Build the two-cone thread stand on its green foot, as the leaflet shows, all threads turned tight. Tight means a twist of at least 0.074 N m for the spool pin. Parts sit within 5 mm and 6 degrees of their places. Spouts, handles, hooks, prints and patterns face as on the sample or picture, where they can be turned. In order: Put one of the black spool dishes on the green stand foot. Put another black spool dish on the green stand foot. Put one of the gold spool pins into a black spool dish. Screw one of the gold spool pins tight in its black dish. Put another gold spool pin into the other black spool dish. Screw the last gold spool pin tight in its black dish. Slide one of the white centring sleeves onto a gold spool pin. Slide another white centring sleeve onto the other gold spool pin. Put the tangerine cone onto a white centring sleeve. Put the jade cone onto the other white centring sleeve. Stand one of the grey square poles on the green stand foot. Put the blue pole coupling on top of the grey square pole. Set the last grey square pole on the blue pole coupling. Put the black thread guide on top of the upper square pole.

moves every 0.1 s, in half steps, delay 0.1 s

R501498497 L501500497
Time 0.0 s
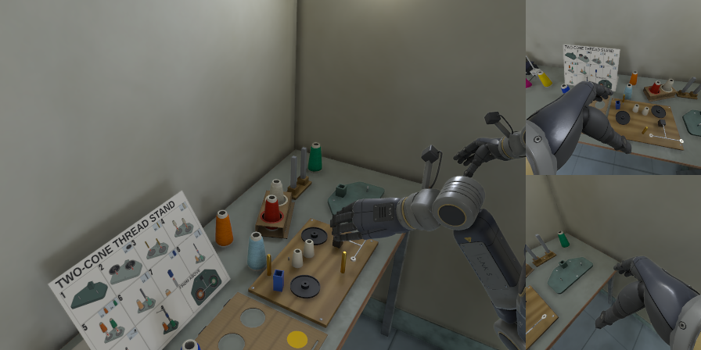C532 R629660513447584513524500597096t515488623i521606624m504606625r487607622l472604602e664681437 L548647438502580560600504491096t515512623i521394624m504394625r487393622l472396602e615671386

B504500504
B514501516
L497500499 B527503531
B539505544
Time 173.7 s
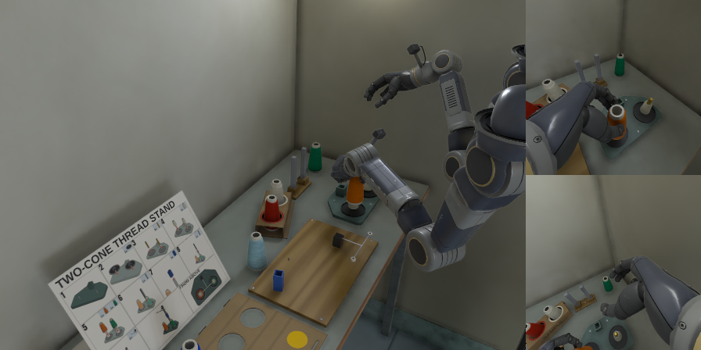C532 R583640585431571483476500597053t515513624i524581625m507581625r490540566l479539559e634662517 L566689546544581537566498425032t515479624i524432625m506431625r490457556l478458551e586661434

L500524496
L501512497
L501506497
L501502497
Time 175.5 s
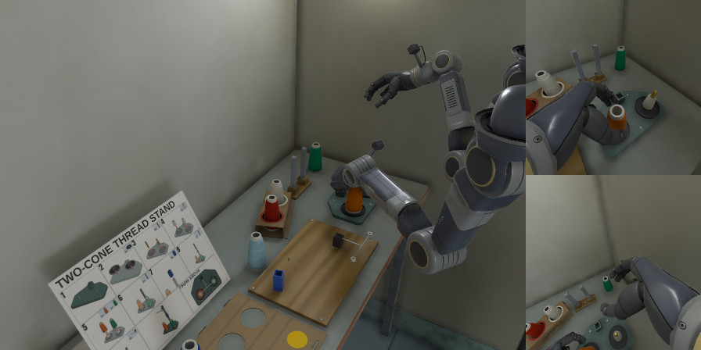C532 R583640586431571484477500597053t515513624i524581625m507581625r490540566l479539559e634662517 L565696546544582537566499425057t515490624i524417626m506417625r490460562l479461558e586661433

R463518524501516497500i500504500m500504500e497500499 L499458498r500500502
R452540532501522497500t500498500 L499446498r500500502
R450556538501524495500 L491438484500496500500r500500502
R448562537501524495500 L477430460502490499500
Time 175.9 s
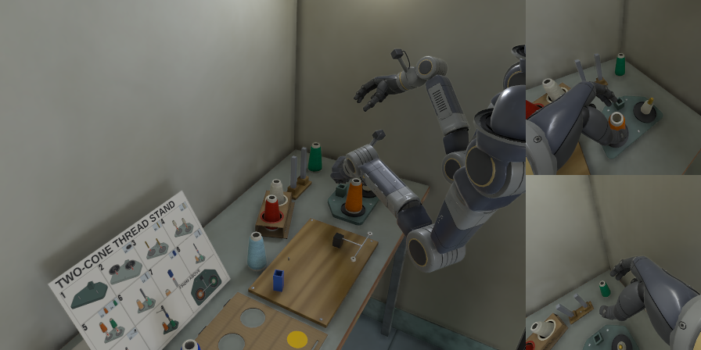C532 R574646593432573493489500599063t515508624i524586625m507586625r490540566l479539559e633662516 L565686546544582538566499425057t515490624i524417626m506417625r490460565l478461559e586661434

R449566536501524495500 L462434439503486498500r500500501
R452568532502524496500 L453442426503484498500
R452568532501524497500 L449448419503482498500
R454570533500522496500 L446452418501480497500
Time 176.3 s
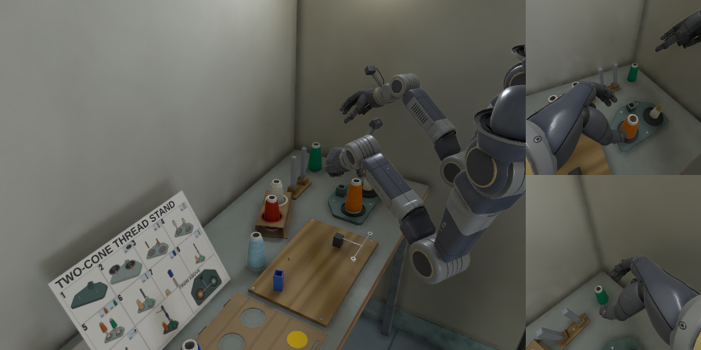C532 R563661601434575504506500600063t515508624i524586625m507586625r490540566l479539559e631662514 L556673533540580544574500433057t515490624i524417626m506417625r490460566l478461559e586663428

R455572535500522496500 L446456418501480497500
R455572535500522496500 L446458418503480498500
R459570528501520497500 L447460415503480498500
R465566523501516497500 L447460415503480498500
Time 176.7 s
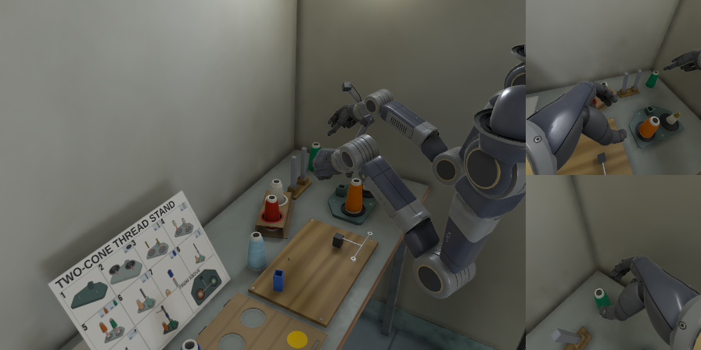C532 R553677610438577514522500598063t515508624i524586625m507586625r490540566l479539559e626660515 L544663516534579552584500446057t515490624i524417626m506417625r490460566l478461559e587665421

R475556517501512497500 L445462416503480498500
R487542510499508498500 L445462416503480498500
R496526505500504500500 L448464417503480498500
L448466417502480499500
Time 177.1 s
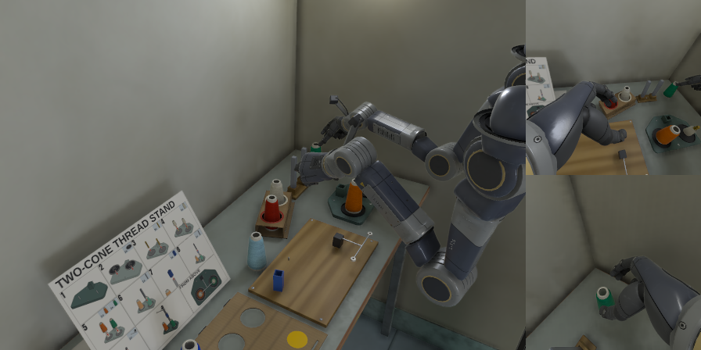C532 R548688614440578518529500596063t515508624i524586625m507586625r490540566l479539559e621658518 L530654496525576560592500461057t515490624i524417626m506417625r490460566l478461559e587666417

L447466415502480499500
L447466415504480500500e488496516
L445468416504480500500e483494519
L445468416503480498500
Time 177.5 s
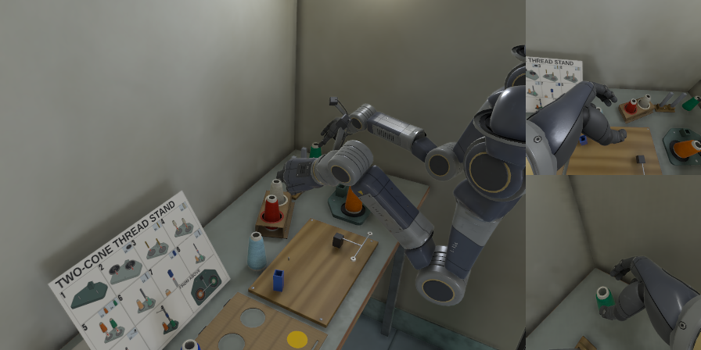C532 R548689614440578519529500596063t515508624i524586625m507586625r490540566l479539559e621658518 L519647480517575564597500474057t515490624i524417626m506417625r490460566l478461559e586666418

L444470415503478498500
L447472415504478500500
L446474414503480501500
L444476415503480501500
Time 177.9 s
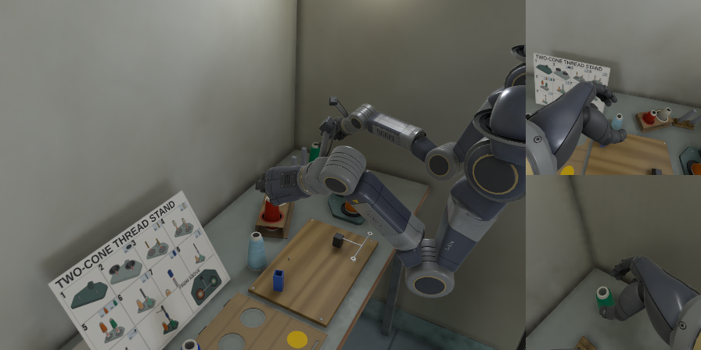C532 R548689614440578519529500596063t515508624i524586625m507586625r490540566l479539559e621658518 L506641462507573568599500490057t515490624i524417626m506417625r490460566l478461559e579664421

L446482418503480501500
L452488424503480501500
L462498439503484501500
L476510458503490501500
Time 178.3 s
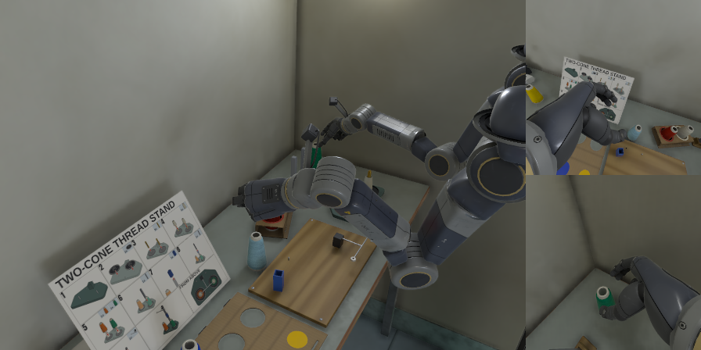C532 R548689614440578519529500596063t515508624i524586625m507586625r490540566l479539559e621658518 L494638445497571570600500504057t515490624i524417626m506417625r490460566l478461559e570662424

L487512477501494502500
hold
hold
hold
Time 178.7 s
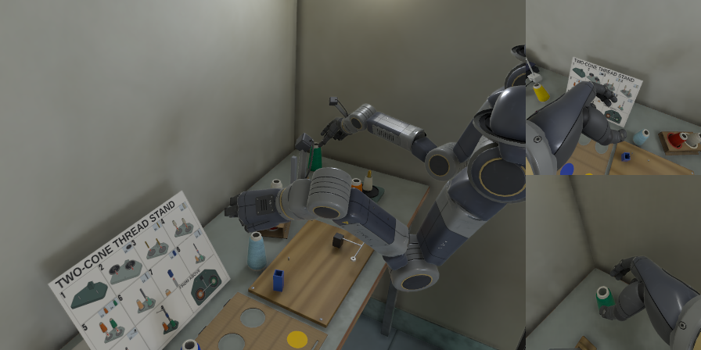C532 R548688614440578519529500596063t515508624i524586625m507586625r490540566l479539559e621658518 L491640441494571571600500508057t515490624i524417626m506417625r490460566l478461559e570662422

hold
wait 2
L504498500
hold
hold
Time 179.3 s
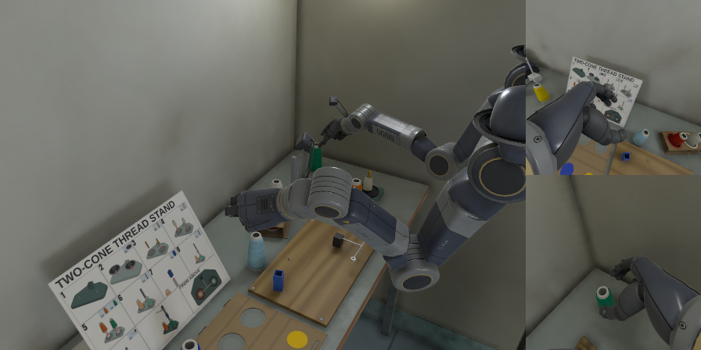C532 R548688614440578519529500596063t515508624i524586625m507586625r490540566l479539559e621658518 L491640441494571570600500508057t515490624i524417626m506417625r490460566l478461559e570662422

hold
R494508501t500505500i500495500m500495500
R486518504
R482526506t500505500i500495500m500495500
R481530507t500504500i500495500m500495500
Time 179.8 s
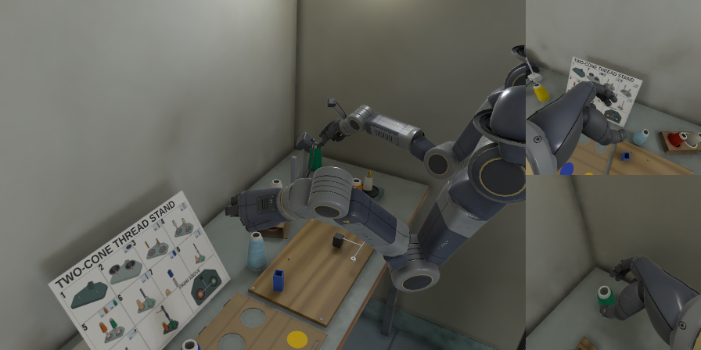C532 R547691614440578519529500596056t515511624i524582625m507582625r490540566l479539559e620657518 L491640441494571570600500508057t515490624i524417626m506417625r490460566l478461559e570662422

R486532504t500504500i500495500m500495500
R494532501t500504500i500495500m500495500
R500524500t500504500i500495500m500495500
R502516499t500504500i500495500m500495500
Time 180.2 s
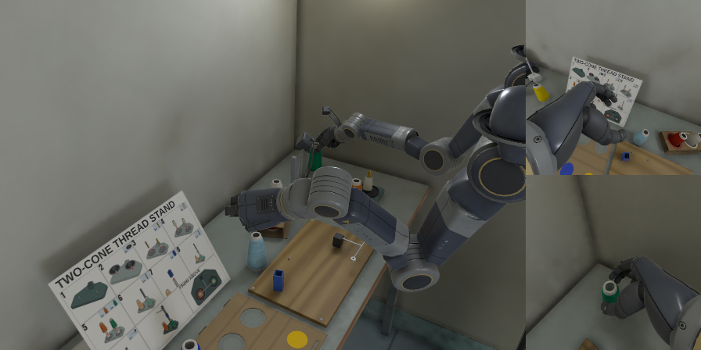C532 R543698616440578519529500596046t515516625i524576625m507576625r490540566l479539559e618655520 L491640442494571570600500508057t515490624i524417626m506417625r490460566l478461559e570662422

Rt500504500i500495500m500495500
Rt500504500i500495500m500495500
Rt500505500i500495500m500501500
Rt499500500i500495500m500501500
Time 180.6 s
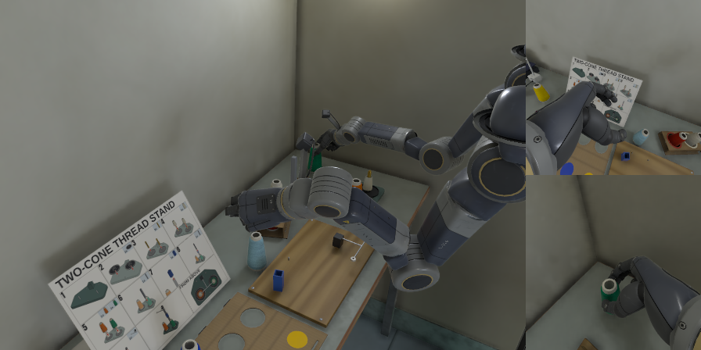C532 R543700616440578519529500596036t515519625i524570625m507571626r490540566l479539559e618655521 L491640441494571570600500508057t515490624i524417626m506417625r490460566l478461559e570662422

Rt500504499i500498499m500497499
Rt501511498i499495499m500493498r500501498l500500498
Rt502517496i499494498m499491497r500500497
Rm499492498r500500497l501500497
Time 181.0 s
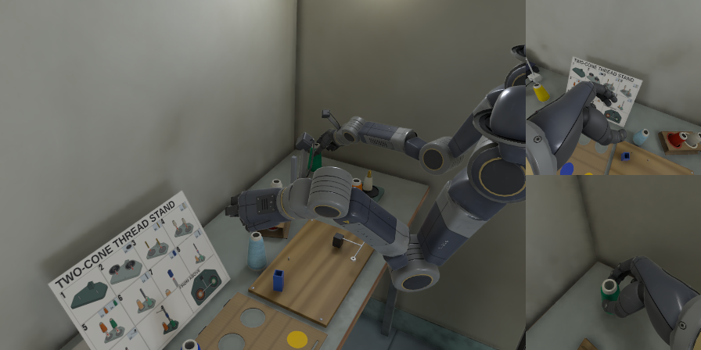C532 R543700616440578519529500596034t515520624i524568625m507570625r490540565l479539559e618655521 L491640441494571570600500508057t515490624i524417626m506417625r490460566l478461559e570662422

R503486498t501516497i499492498r500500497
R503474498m500491498r500500497l501501498
R502470499r500500497l500500498
R502472499t501517496r500500497l500500498
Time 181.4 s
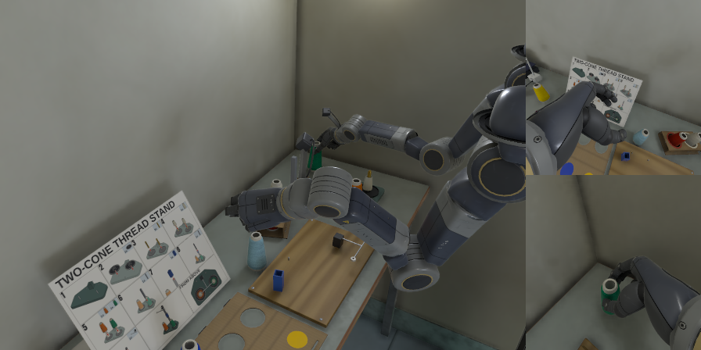C532 R544698616440578519530500596033t515521624i524568625m506570625r490540561l479540556e618655520 L491640442494571570600500508057t515490624i524417626m506417625r490460566l478461559e570662422

R502480499i499492498l500500498
Rt501518496m500491497r500501498l500501498
Rl500501498
hold
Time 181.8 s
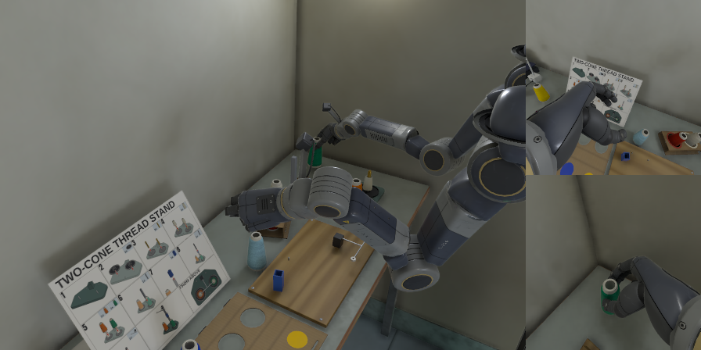C532 R544694615440578519529500596032t515521624i524568625m506569626r490541558l479540553e618655520 L491640441494571570600500508057t515490624i524417626m506417625r490460566l478461559e570662422

Rr499501499l500501499
hold
R502496499
R503496501r500501499l500501499
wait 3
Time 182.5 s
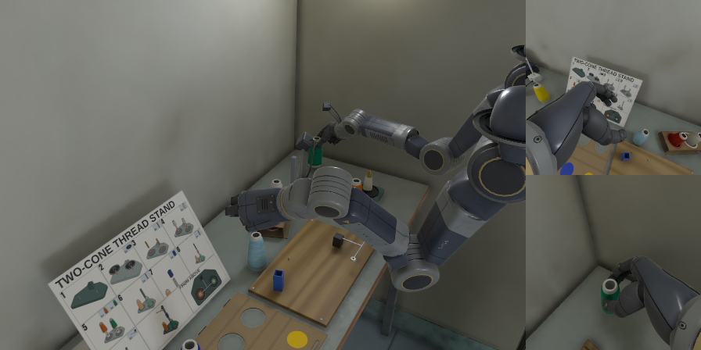C532 R544694616440578519529500596032t515521624i524568625m507569626r490542556l478542551e618655520 L491640441494571570600500508057t515490624i524417626m506417625r490460566l478461559e570662422

R511476487500504500500
R523452475499510498500
R541440455499516498500
R556438438499520498500
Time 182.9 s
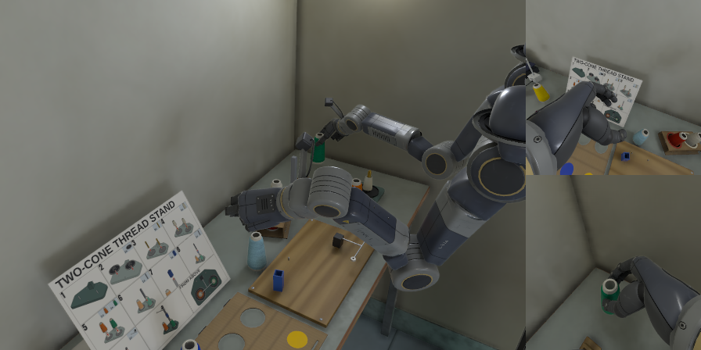C532 R547687613442579521534500594032t515521624i524568625m507569626r490542556l478542551e619657518 L491640442494571570600500508057t515490624i524417626m506417625r490460566l478461559e570662422

R565444428499522498500
R567450424498524497500
R569456423496526498500
R569460423496526498500
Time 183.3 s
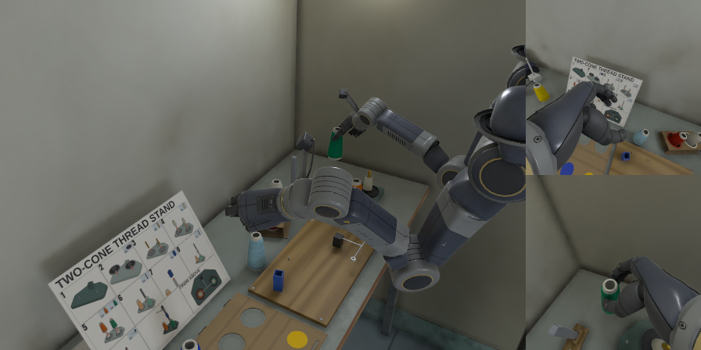C532 R561676597447580530550500587032t515521624i524568625m507569626r490542556l478542551e626663507 L492640441494571570600500508057t515490624i524417626m506417625r490460566l478461559e570662422

R571468422498526497500
R572474421498526497500
R568484426497524499500
R562496435497522499500
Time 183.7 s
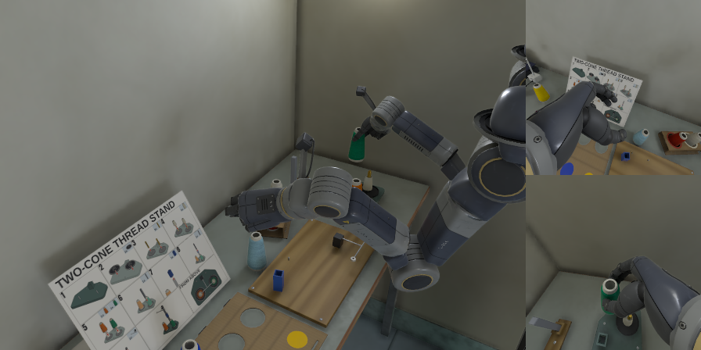C532 R576669581455581538565501576032t515521624i524568625m507569626r490542556l478542551e635666499 L491640441494571570600500508057t515490624i524417626m506417625r490460566l478461559e570662422

R543510454499516498500
R524520474499510498500
R512516489
hold
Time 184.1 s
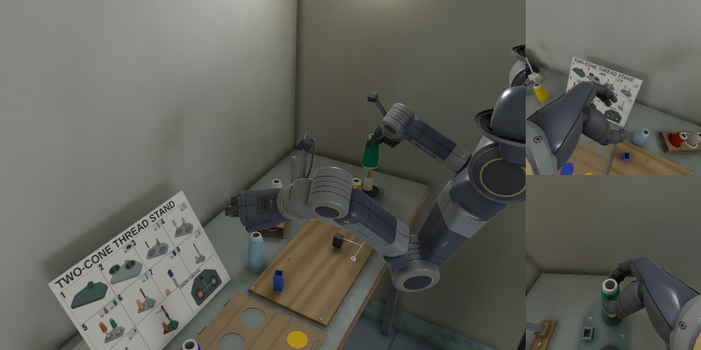C532 R584672572460581542573501569032t515521624i524568625m507569626r490542556l478542551e643667494 L491640441494571570600500508057t515490624i524417626m506417625r490460566l478461559e570662422

hold
hold
R502504499
R502512499
R502518499 L502500499
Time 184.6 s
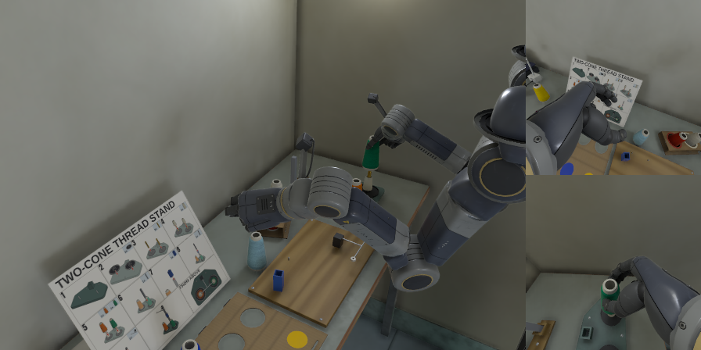C532 R584672572460581542573501568032t515521624i524568625m507569626r490542556l478542551e643667494 L491640441494571570600500508057t515490624i524417626m506417625r490460566l478461559e570662422

R502520499
R502528499
R502538499
R503548498
